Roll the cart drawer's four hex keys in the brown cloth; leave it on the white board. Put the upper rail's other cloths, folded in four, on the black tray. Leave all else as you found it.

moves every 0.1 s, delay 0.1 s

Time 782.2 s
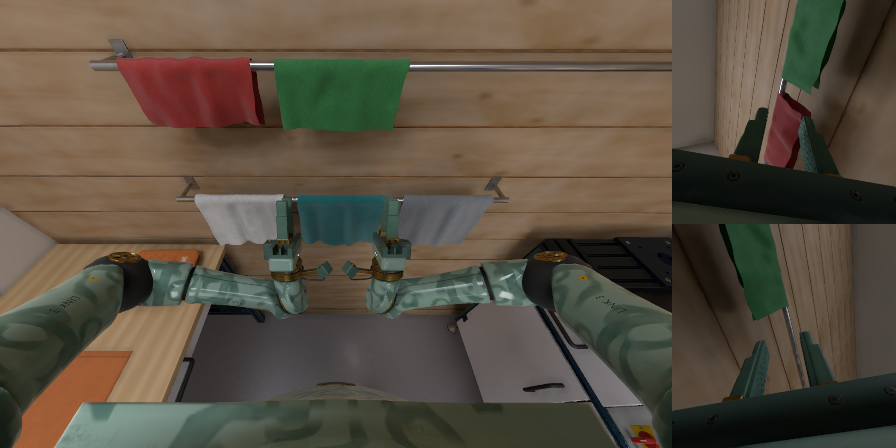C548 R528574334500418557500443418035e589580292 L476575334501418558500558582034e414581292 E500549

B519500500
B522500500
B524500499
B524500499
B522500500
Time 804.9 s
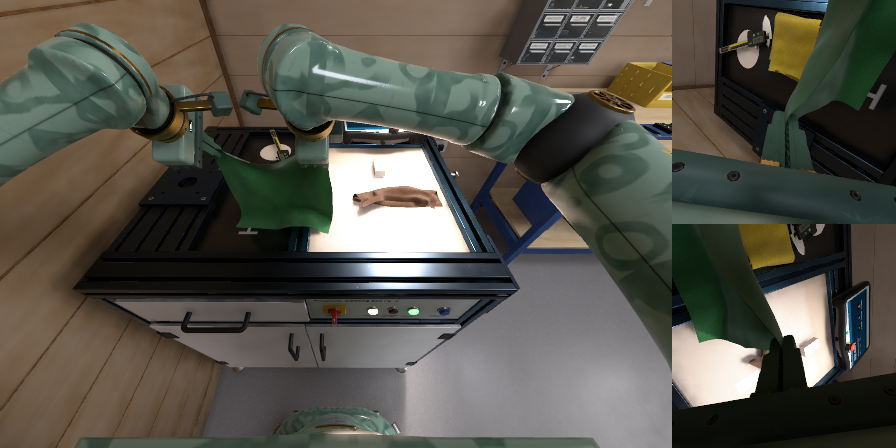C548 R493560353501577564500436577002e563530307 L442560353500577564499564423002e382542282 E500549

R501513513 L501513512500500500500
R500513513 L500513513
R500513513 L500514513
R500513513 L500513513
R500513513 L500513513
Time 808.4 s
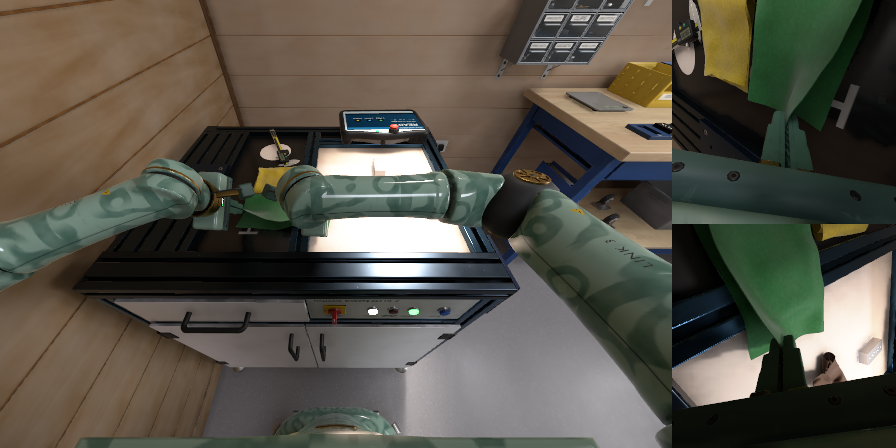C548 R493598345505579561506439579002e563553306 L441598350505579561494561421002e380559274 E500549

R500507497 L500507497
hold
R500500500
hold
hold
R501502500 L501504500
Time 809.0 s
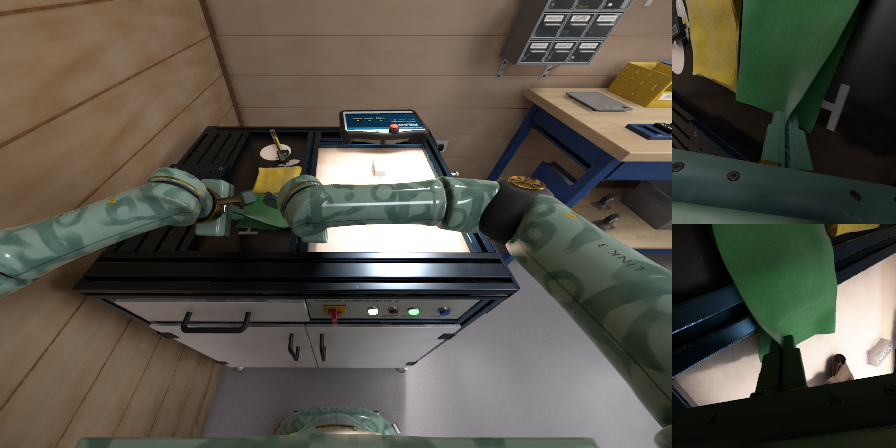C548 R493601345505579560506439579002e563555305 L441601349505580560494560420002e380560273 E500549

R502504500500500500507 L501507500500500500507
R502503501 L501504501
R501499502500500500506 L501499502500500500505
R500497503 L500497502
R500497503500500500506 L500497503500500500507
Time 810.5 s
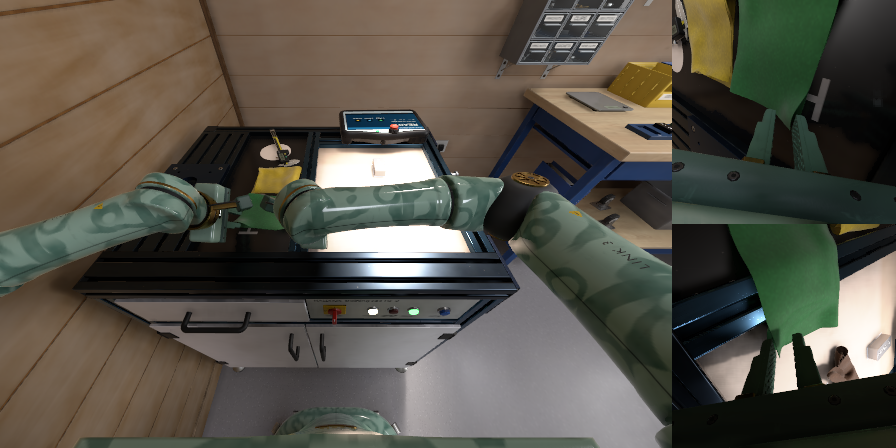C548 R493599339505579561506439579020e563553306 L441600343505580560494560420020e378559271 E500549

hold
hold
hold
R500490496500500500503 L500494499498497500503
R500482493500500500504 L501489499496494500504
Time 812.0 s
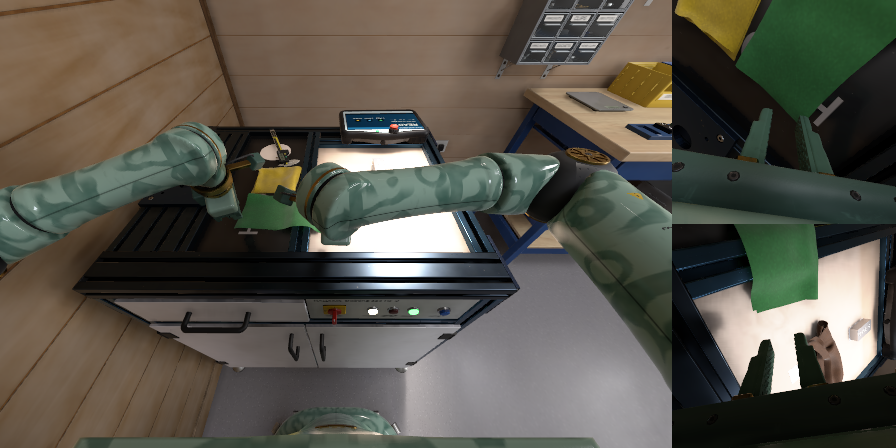C548 R502587334503578562503438578024e573545306 L442594346489592538533540414027e388553285 E500549

R515496496501499500500 L501499503494485497500
R515495496501498500503 L501499504494485497500
R515495496501498500500 L501498504493486498500
R515496496501499499500 L502499503494486498500
R515495496502500499500 L501502504496484496500
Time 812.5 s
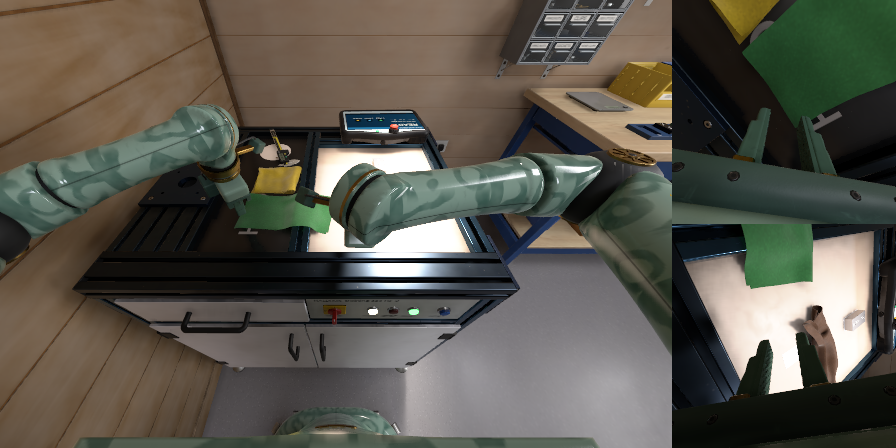C548 R511585332500577564501436577027e583544304 L442594348484597521561526425031e394549291 E500549

R514495495502500500500 L500505504497484495503
R513495495 L500506504498484495500
R513495496502500500500 L501506505498484494500
R513495496 L501506505498484494500
R513495496502500500500 L500506504498484495500
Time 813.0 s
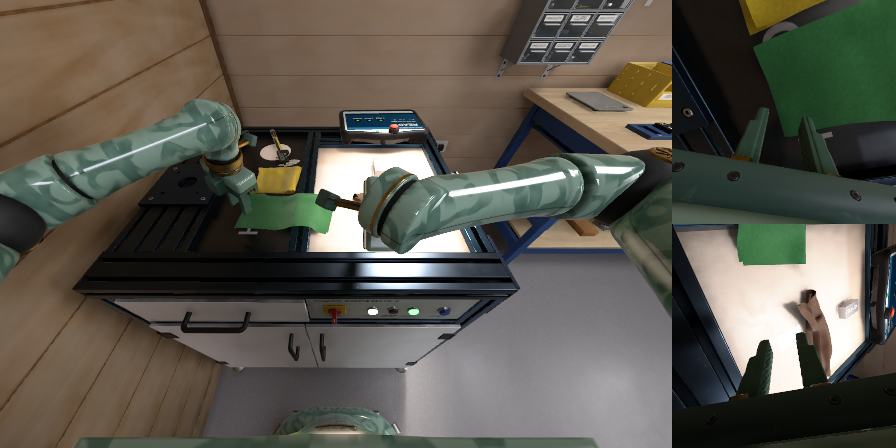C548 R519582329500574567500433574027e590542302 L443597351489599510583515446034e397548294 E500549

R513495496 L500506504498484495500
R513495496502500500500e512501494 L501505505498484494503
R513495496e512501494 L501505505498483494500
R513495496502501500500e512499494 L500506505498483495500
R513495496502500499500 L500506505499484495500
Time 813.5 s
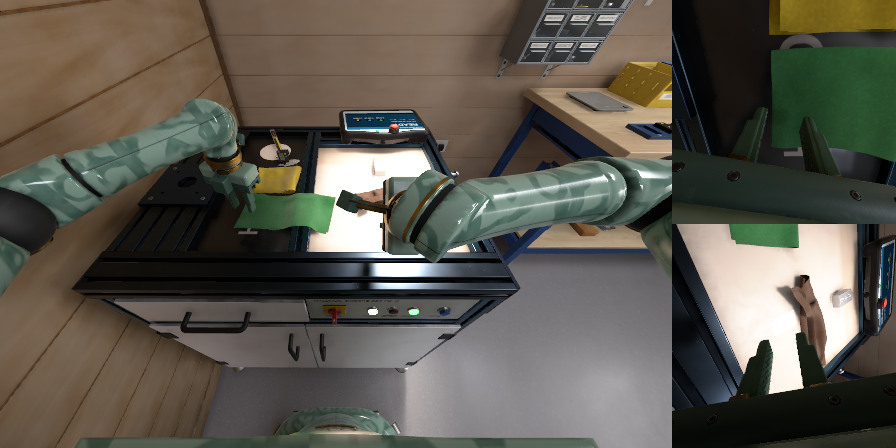C548 R526579327500572569500431572027e598541298 L443600354497600503597504475037e399549295 E500549

R512496496502500499500 L500505505499485495500
R507497497 L500503502499491496500
hold
L500500500500500500500
hold
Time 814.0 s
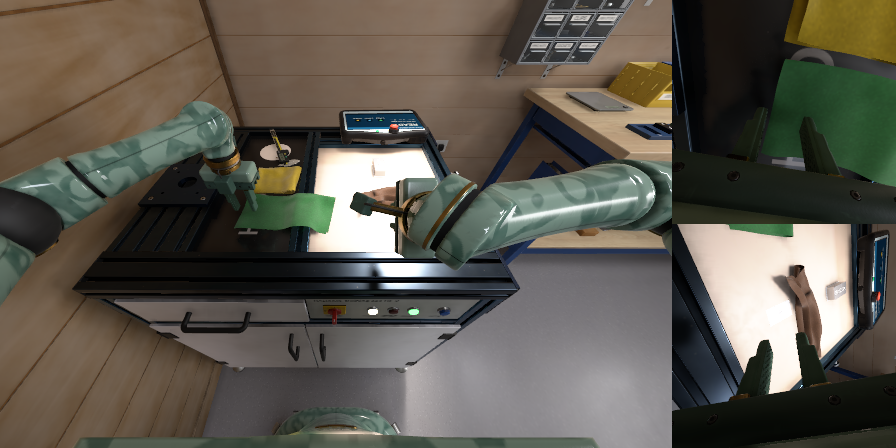C548 R530578326501570571500429570027e602541296 L443602356503600501600497493037e400550295 E500549

hold
L500502499
L500504499
L499505499
L499505499
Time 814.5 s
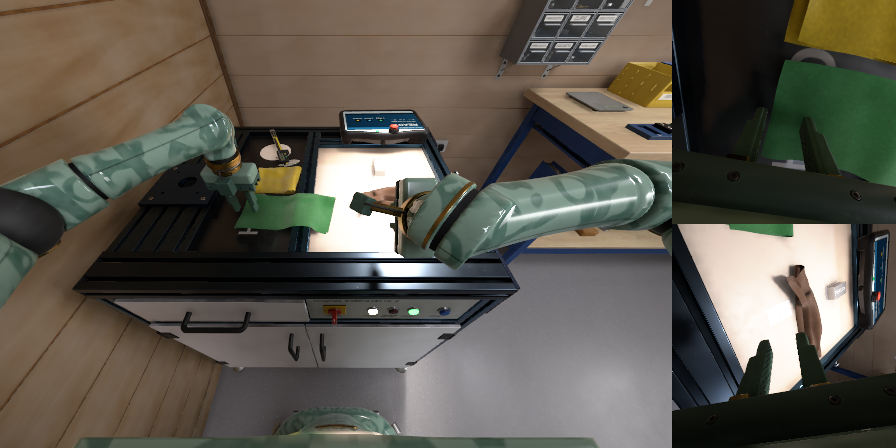C548 R530578326501570571500429570027e602541296 L443603356502600501600498492037e400550295 E500549

L499505499
L500504499
L500502500
hold
R501500500
hold
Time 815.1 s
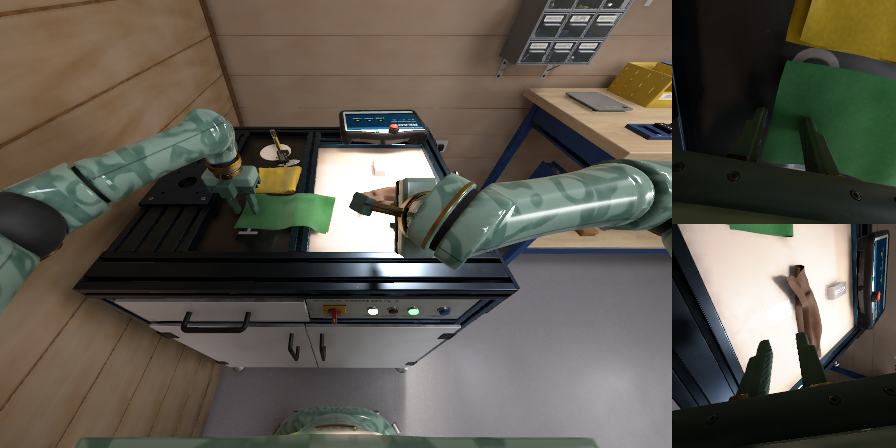C548 R530578326501570571500429570027e602541296 L443605356503600501600497492037e400551295 E500549

L500502499500500500497
L501502499
L501502500500500501496
L502502499
L502502499500500500496
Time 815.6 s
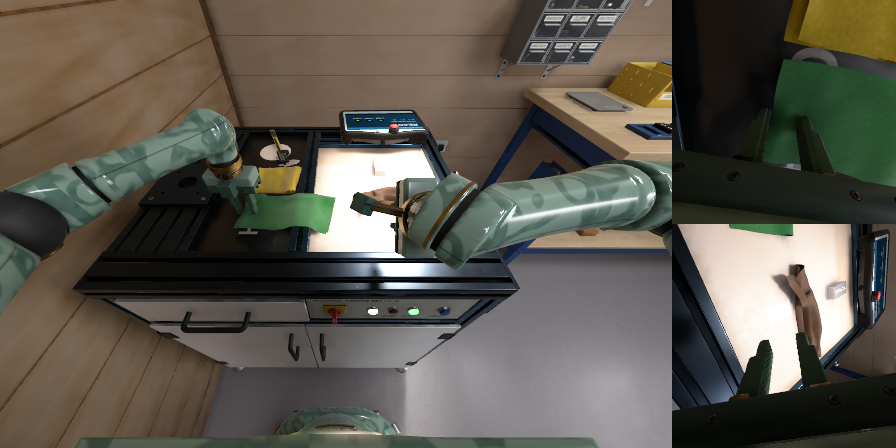C548 R530578326501570571500429570027e602541296 L443605356503600501600497492030e400551295 E500549

L503502499500500500500
L503501499500500501495
L503501500
L502501500
hold
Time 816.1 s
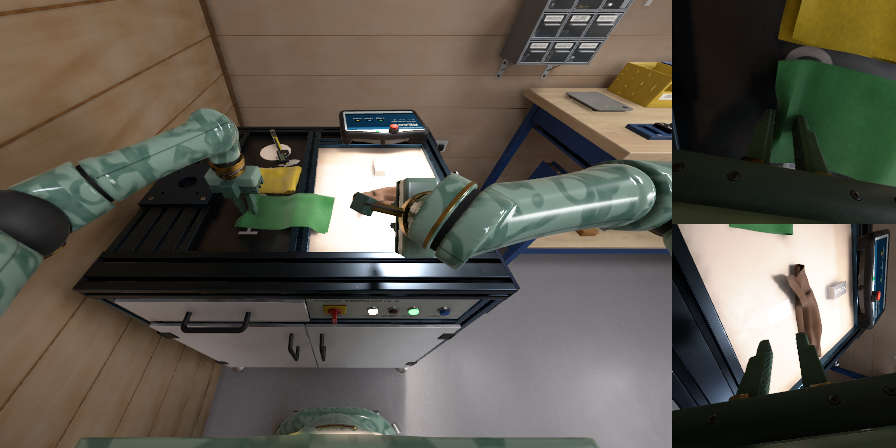C548 R530578326501570571500429570027e602541296 L444605356502600501600498492021e401551296 E500549

L501501499
hold
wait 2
L501501499500500500496
L502501499500500500492
L503501500
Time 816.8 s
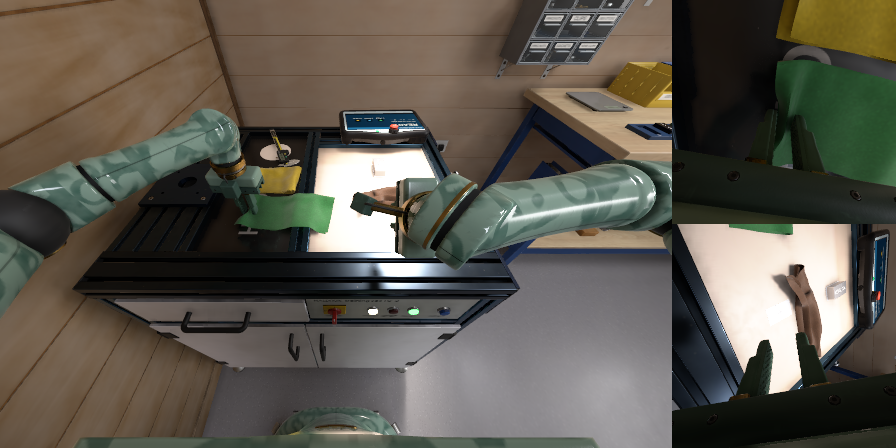C548 R530578326501570571500429570027e602541296 L445605355502600501600498492013e401551296 E500549

L503501500500500500496
L503501499
L503502499500500500496
hold
L502501499500500500495
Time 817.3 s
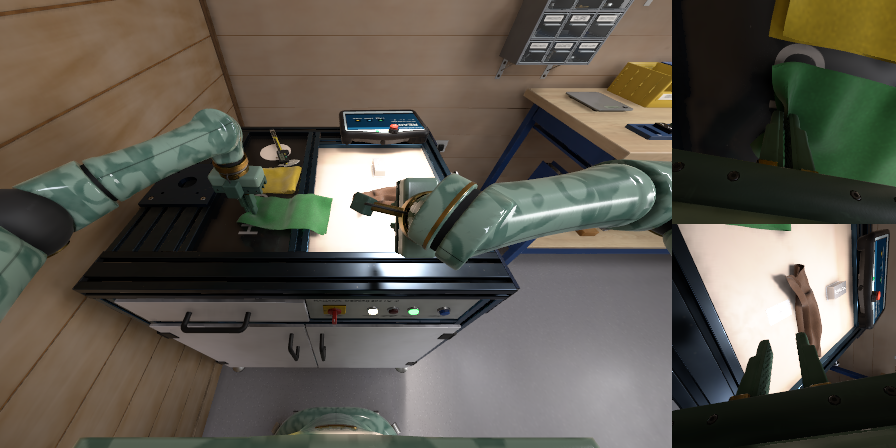C548 R530578326501570571500429570027e602541296 L446605355502600501600498492004e402551296 E500549

L503501499
L503501500
hold
hold
hold
L500497499
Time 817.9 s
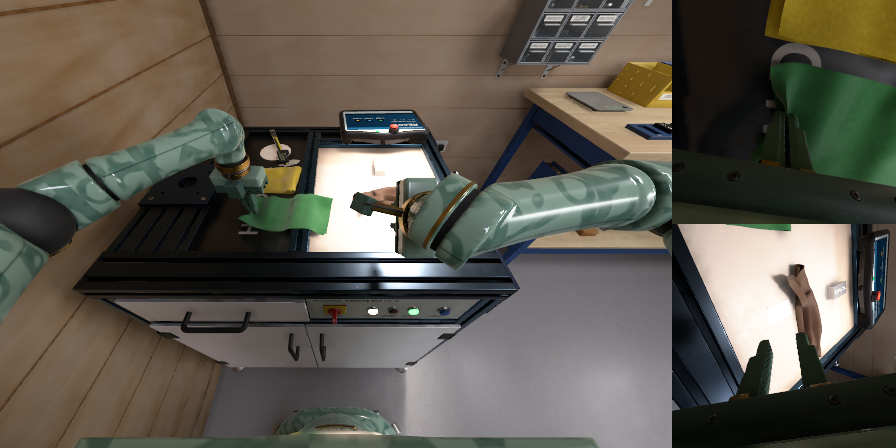C548 R530578326501570571500429570027e602541296 L447605355502600501600498492002e402551297 E500549

L498493499500499499500
L497490500
L497490500
L497490500500499499500
L497491500
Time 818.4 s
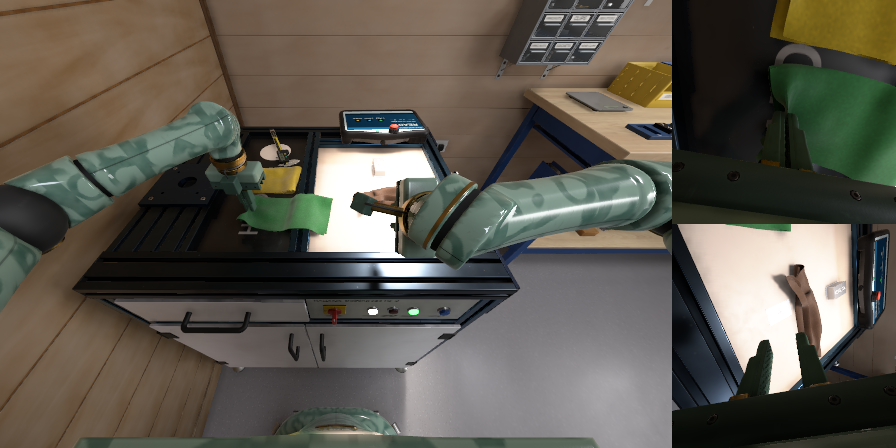C548 R530578326501570571500429570027e602541296 L446602355503600501600497493002e401549296 E500549

L499494500
hold
hold
hold
L493496499
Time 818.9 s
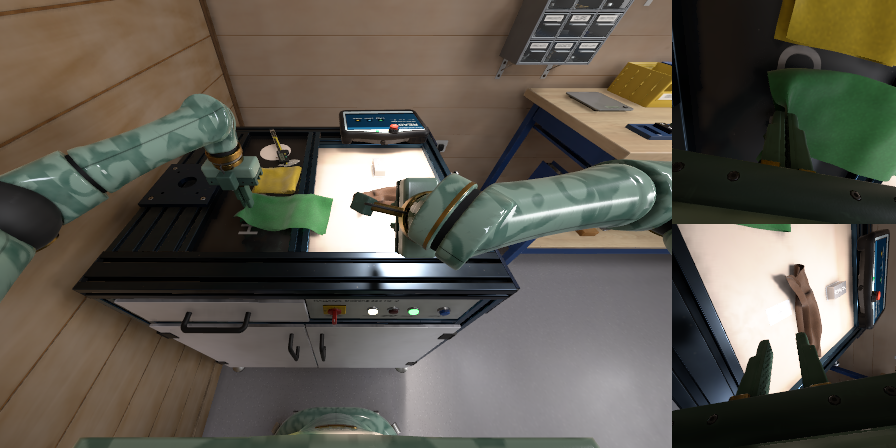C548 R530578326501570571500429570027e602541296 L446599355504600501600497494002e401548296 E500549

L487492499500499499500
L485490500500499498500
L485490500500500498500
L486490500500500498500
L485490500500499498500
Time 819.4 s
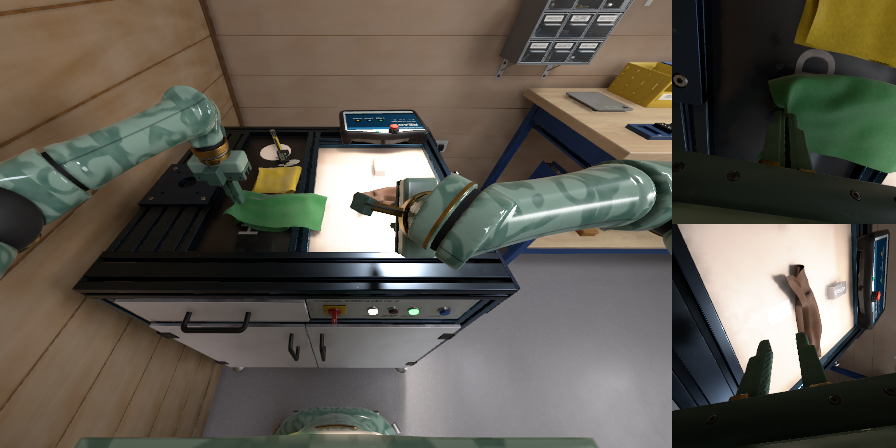C548 R530578326501570571500429570027e602541296 L440596356506600502600494495002e397547294 E500549

L485490499
L485490499500499499500
L486492500
L486494500
L486495500500499500500
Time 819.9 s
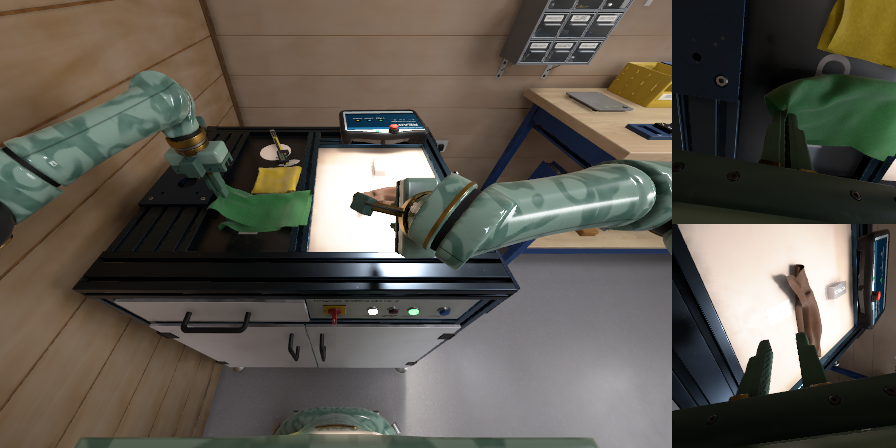C548 R530578326501570571500429570027e602541296 L432591356508600502600492496002e393544291 E500549

L485495499
L485494499500499500500
L485494500
L486495500500499500500
L486495499500498500500
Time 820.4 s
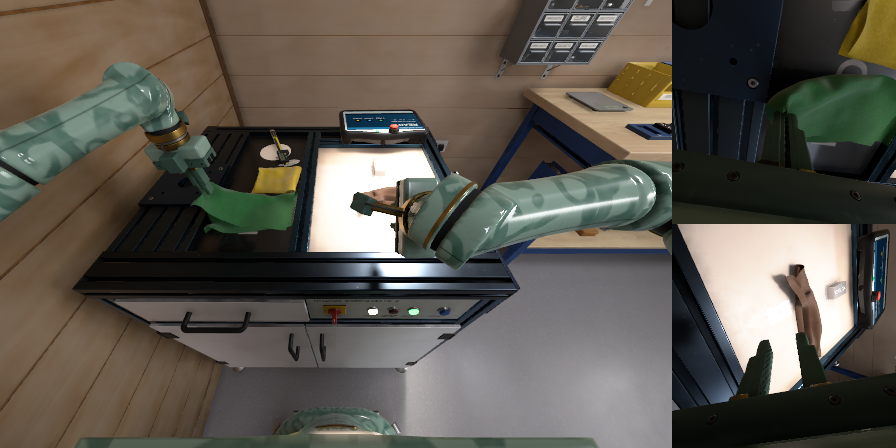C548 R530578326501570571500429570027e602541296 L423588356508600502600492497002e390543289 E500549

L485494499
L486495499
L492497500
hold
hold
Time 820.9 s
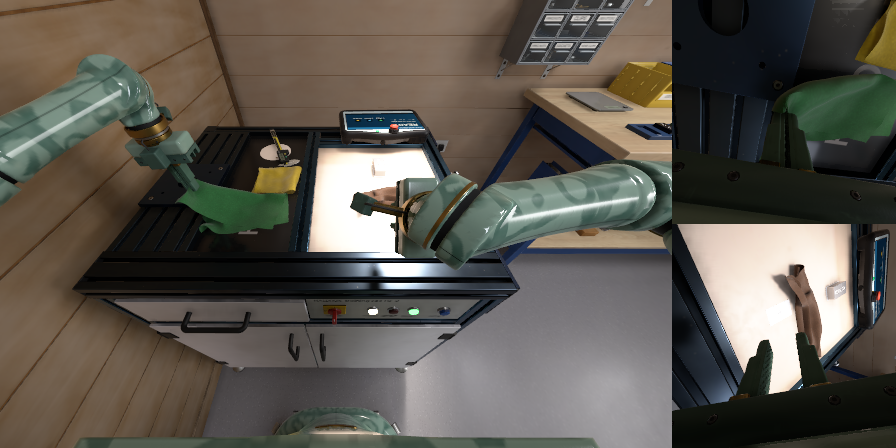C548 R530578326501570571500429570027e602541296 L416586356509600502600491499002e388542287 E500549

hold
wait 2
L503499500 B501500502
L506499501500501500500 B501500505
L509500503500502500500 B502500509
L513500504500502500500 B503499513
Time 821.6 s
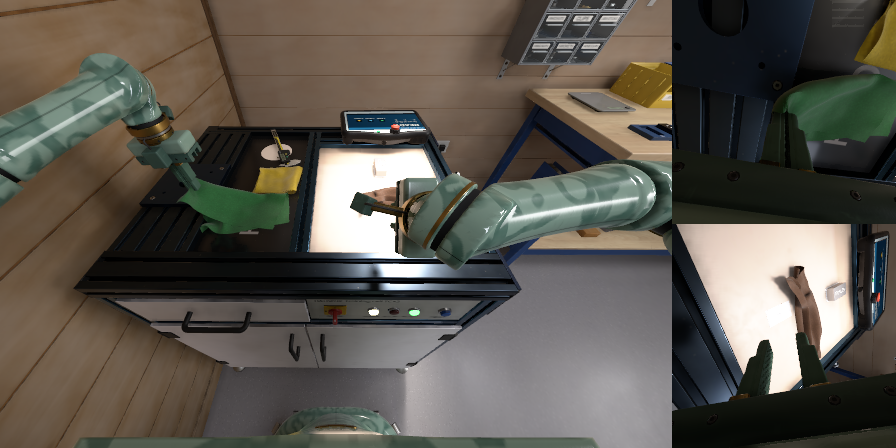C548 R530578326501570571500429570027e602541296 L418586356508600502600492498002e388542288 E500549

L516500505500503500500 B504499516
L518499505500504500500 B505500518
L519499506500504499500 B505500520
L520499506500504499500 B505499521
L521499505501504500500 B505499521
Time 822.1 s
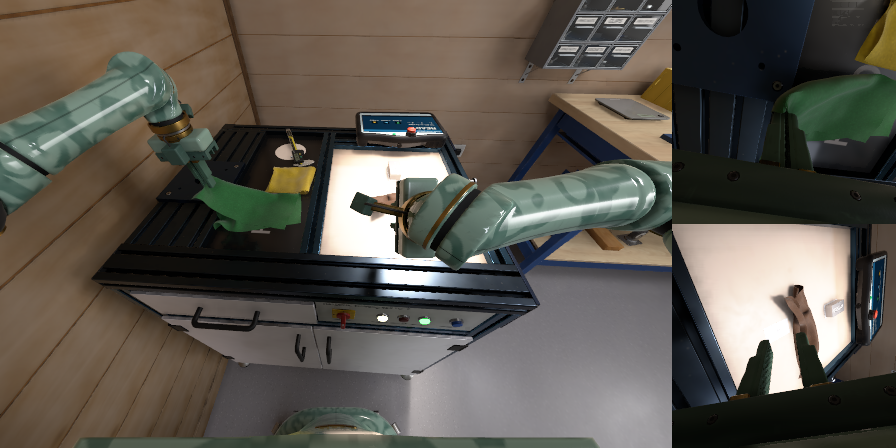C548 R530578326501570571500429570027e601541297 L425586359508600501599492493002e393542292 E500549

L521499504501504500500 B505499520
L518500503500503500500 B504499519
L516499503500503500500 B504500517
L514499502500503500500 B504500514
L511500502500502500500 B503499511
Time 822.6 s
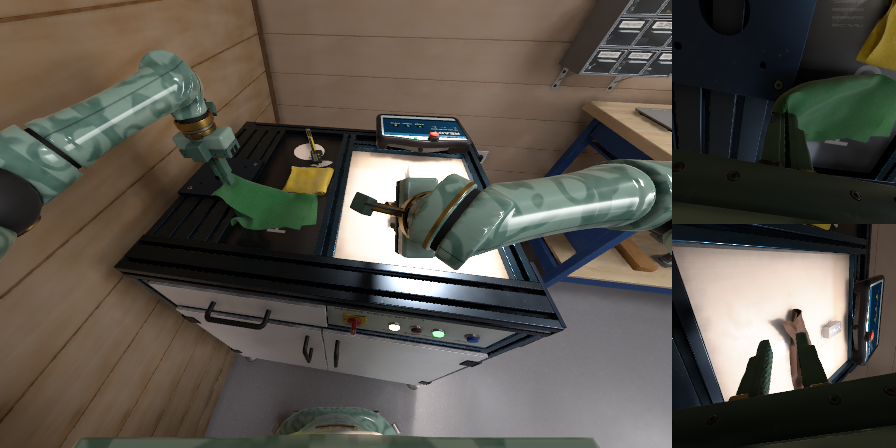C548 R530578326501570571500429570027e602541296 L437586361509600500599492485002e400542297 E500549

L507500501 B501499507
hold
hold
hold
hold
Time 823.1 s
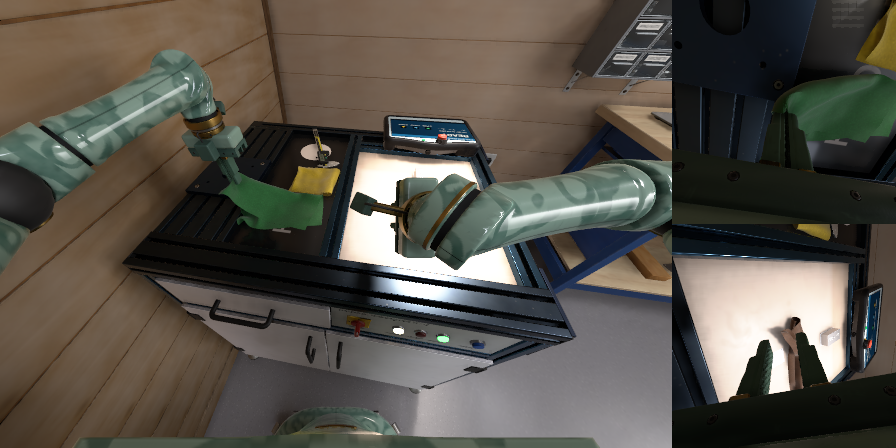C548 R530578326501570571500429570027e602541296 L440586362508600500598492483002e403542298 E500549

hold
hold
R495502500497506501500
R491504502494512503503
R489504503493514504500
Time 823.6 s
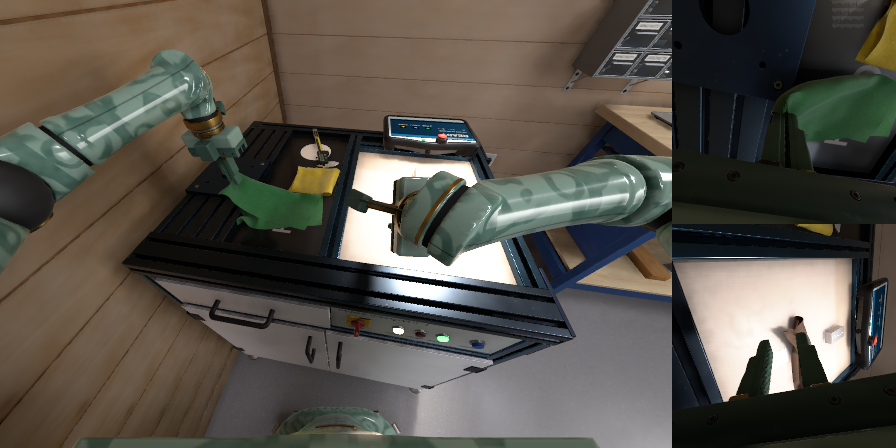C548 R529579327504573569506431572027e600540297 L440586362508600500598492483002e402542298 E500549

R489504502493515503500
R489504502493515503500
R488504501493514504500
R489504501492514504500
R489504502493514504500
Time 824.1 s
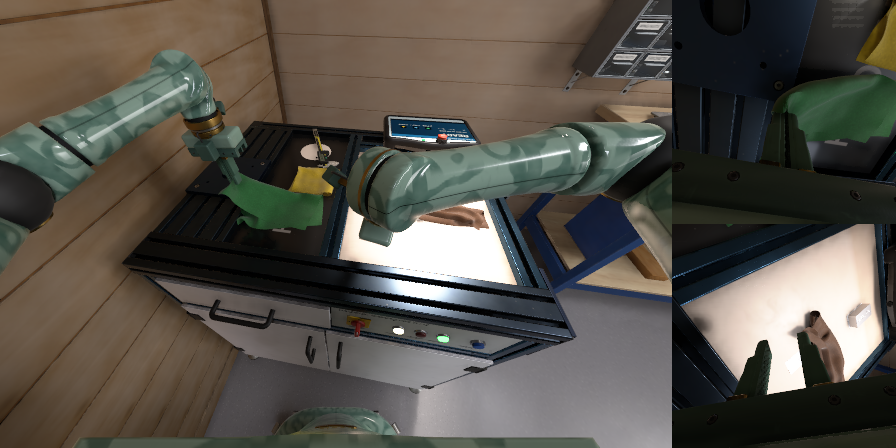C548 R523582328516582555531443576030e587533303 L440586362508600500598492483002e403542298 E500549

R488504501493514504500
R488504501493514504500
R488504502493514503500
R488504501493514503500
R488503501493514504500e484502503
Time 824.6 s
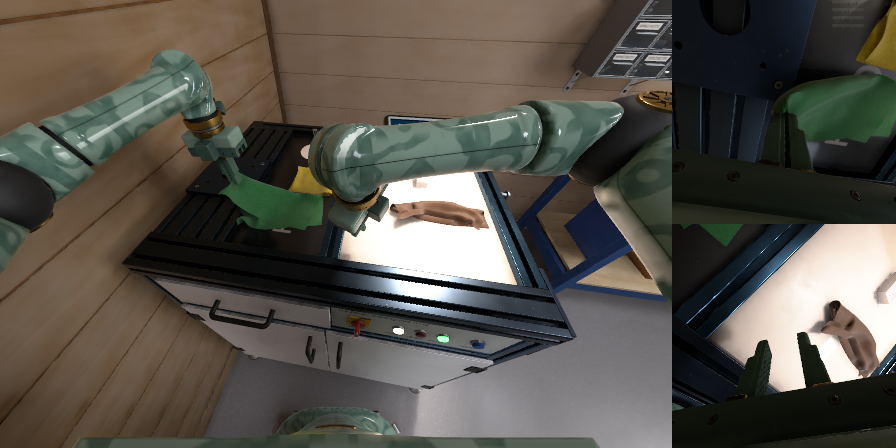C548 R516584329523590538555456571030e577529305 L440586362508600500598492483002e403542298 E500549

R488503501493514504503e487502502
R487504501493514504500
R487504502494514504500
R485506504496514505500
R482508506498514506500
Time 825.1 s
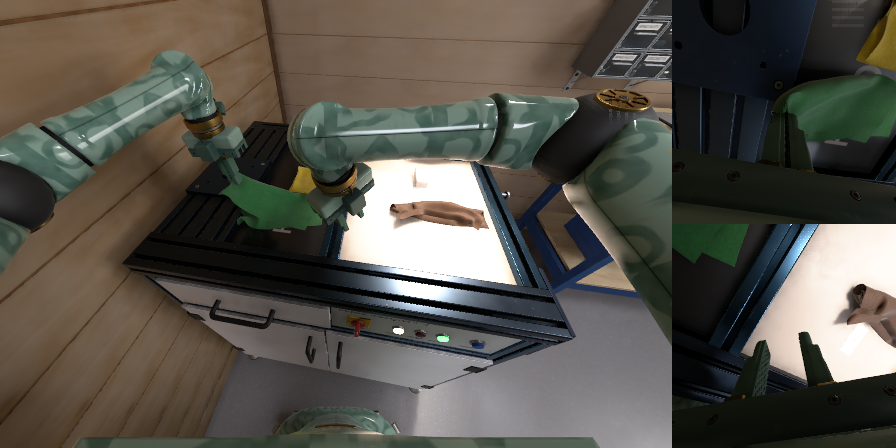C548 R509587330524595519576469557033e568529307 L440586362508600500598492483002e403542298 E500549

R481509507499515507500
R481509507500515507500
R481509507500515506500
R481509507500515506500
R481509507500515507500
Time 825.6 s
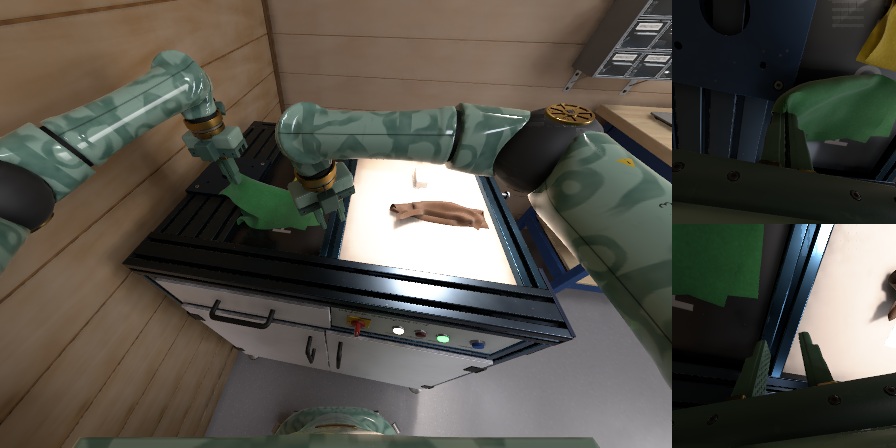C548 R499592334518598511592480533033e559533307 L440586362508600500598492483002e403542298 E500549

R481509508500514507503
R481509508500514507500
R481509507501515507500
R480508508501515506500
R480508508500515506500
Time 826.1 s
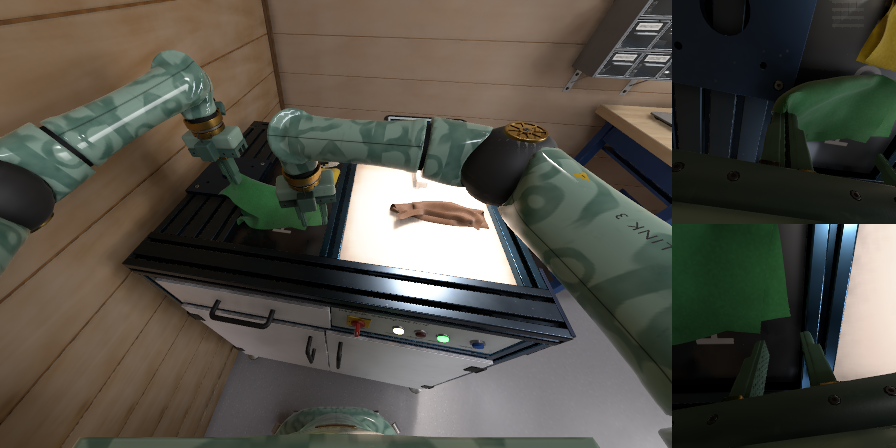C548 R488598339508599507600492505036e551537307 L440586362508600500598492483002e403542298 E500549

R480509508500515507500
R482508507500514507500
R490504504500508504500
R497501501
hold
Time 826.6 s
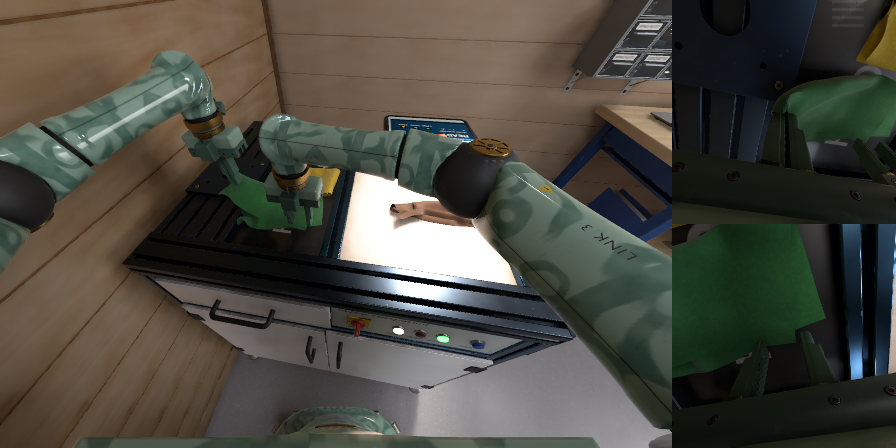C548 R480602342500600504599500483036e543541305 L440586362508600500598492483002e403542298 E500549

hold
R501502500500501500500
R501505501499502500500
R501506501
R501506500499501501500
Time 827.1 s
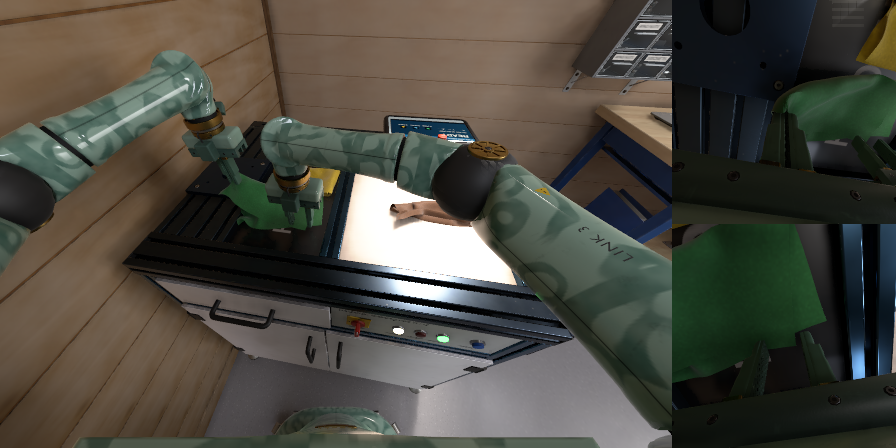C548 R480603343500600504598500482036e543542305 L440586362509600500598492483002e403542298 E500549

R501506500499502501500
R501505501499502500500
R500503500
hold
hold
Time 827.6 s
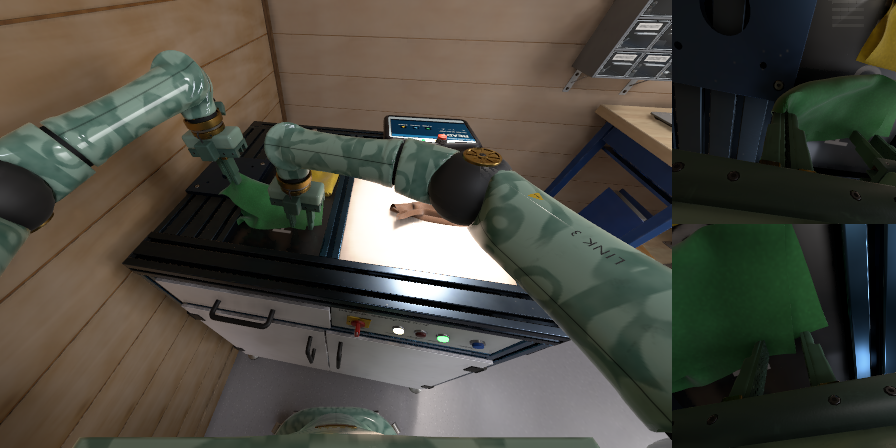C548 R480606343500600502598501479036e543544305 L440586362509600500598492483002e403542298 E500549

hold
R499500500499500500496
R498500500499500500492
R498500500
R498500500500500500496
R498500500
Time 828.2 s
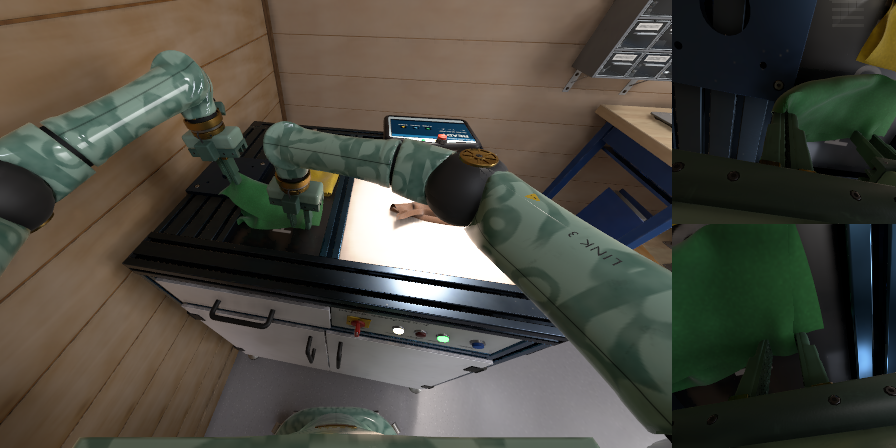C548 R480606343500600501598501479028e541544304 L440586362508600500598492483002e403542298 E500549

R498500500501500500496
R497500500
R498501500500500500497
R499501499
hold
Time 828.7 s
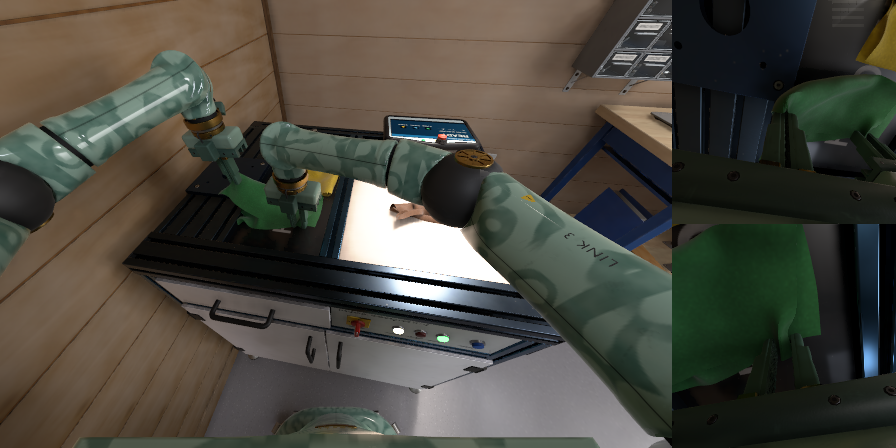C548 R478606344500600502598501479017e540544304 L440586362508600500598492483002e403542298 E500549

hold
R500500500500500498500
R500500500499500497500
R500500499499500497503
R500500499499500496500
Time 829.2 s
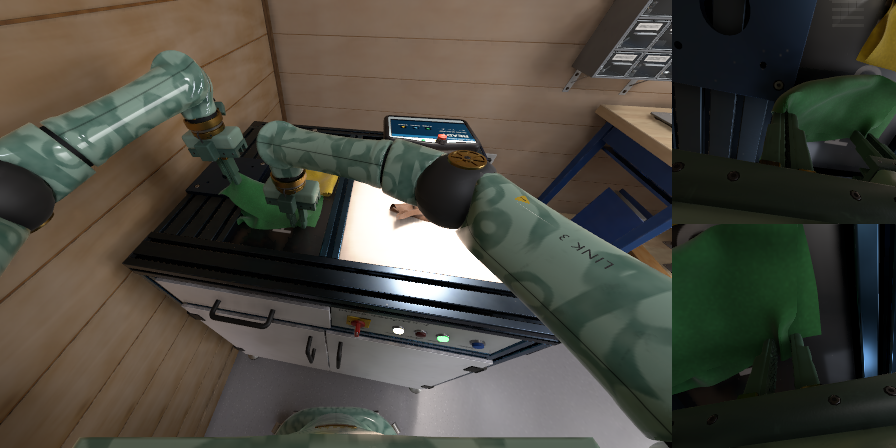C548 R478606344502600501598498479017e538544303 L440586362508600500598492483002e403542298 E500549

R500500500500500496500
R500500500500500497497
R500501499500500498490
hold
R501501499500500499510
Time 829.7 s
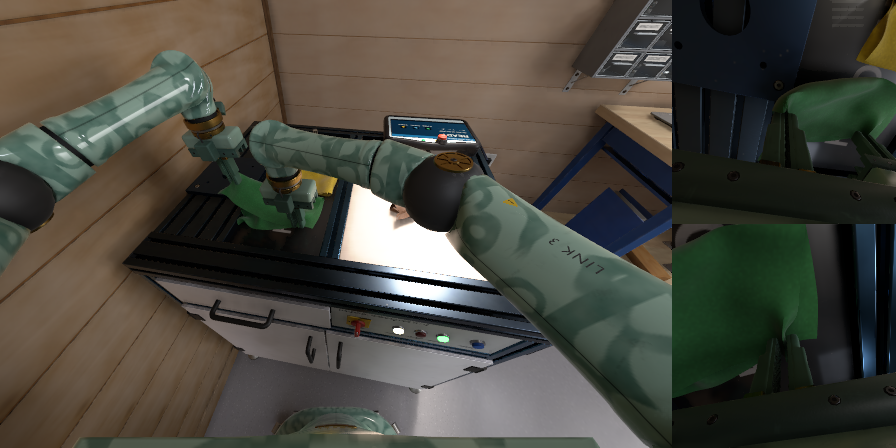C548 R478606343507600500598493479009e533543302 L440586362509600500598492483002e403542298 E500549

hold
R500501500
hold
hold
R500501499
R500501499500500501500
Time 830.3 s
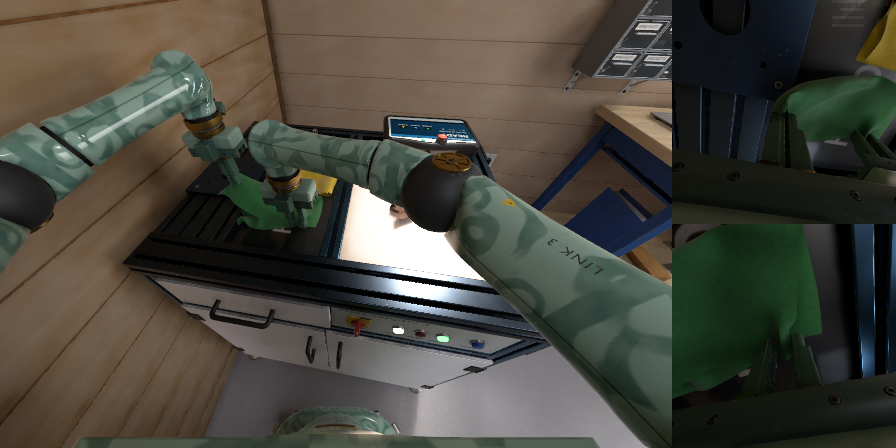C548 R478605344508600500598492479019e533543302 L440586362508600500598492483002e403542298 E500549

R500501500500500503500
R500502500501500505500
R500501499501500506500
R501501499501500505505
R501501499501500503500
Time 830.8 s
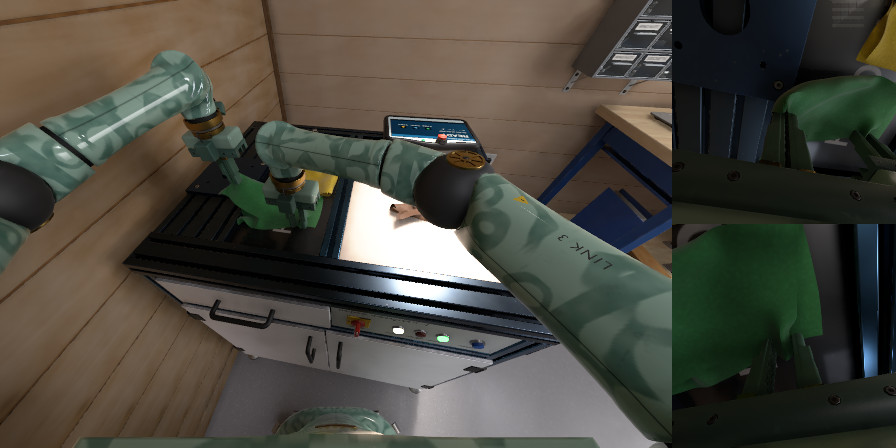C548 R478606343502600501598499479019e538544304 L440586362509600500598492483002e403542298 E500549

R502500499500500501505
R503500499
R504500499500500500505
R504500499
R503500500500500500505
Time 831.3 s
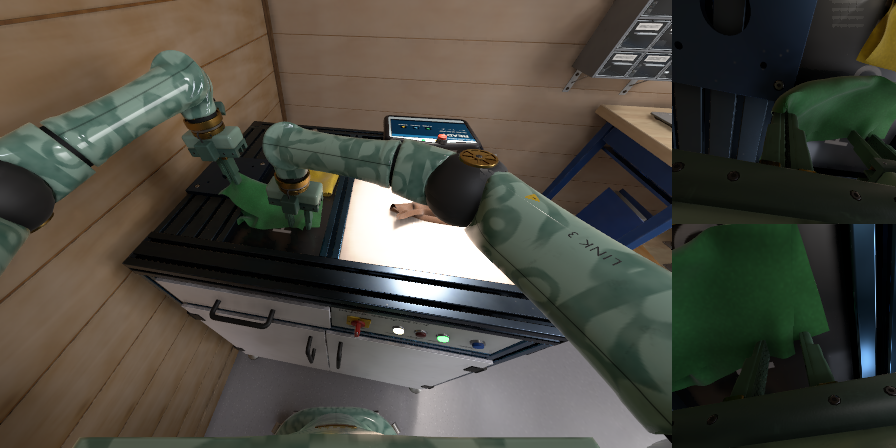C548 R479606343499600502598501479034e542544305 L440586362509600500598492483002e403542298 E500549

R503500499
hold
R502500499
hold
hold
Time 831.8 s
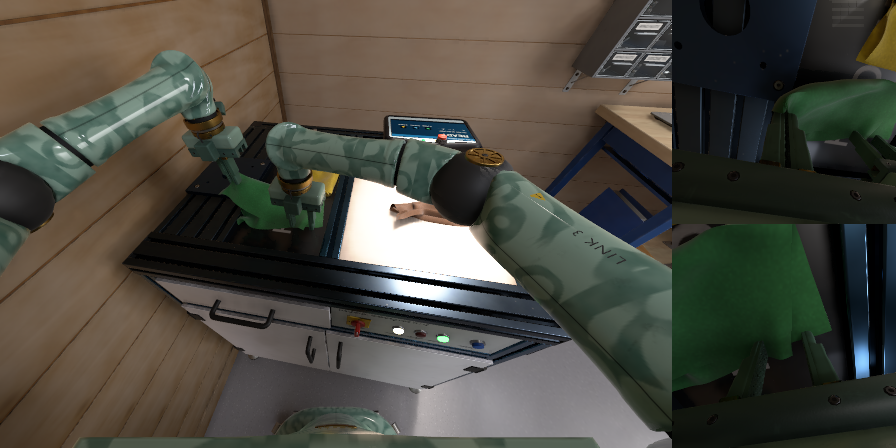C548 R481606343499600502598501479039e543544305 L440586362509600500598492483002e403542298 E500549

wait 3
R500500500500500499497
R499500500500500497500
R499499500499500497500
R499499499499500497496
R499500500
